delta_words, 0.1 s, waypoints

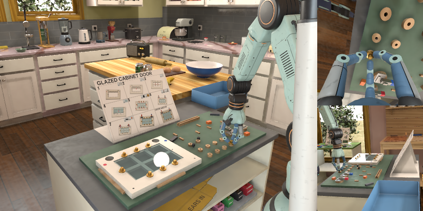R 322 542 1019, -1 100 1, -46 -1 89, 19, tips 0 -17 146, 14 8 147, -16 9 146. Base. Camera 586, 0 35 94, 100 0 0

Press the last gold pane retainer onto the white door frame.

R right 0 ccw 1 close 8t500504500i496497500m502498500 B499500500
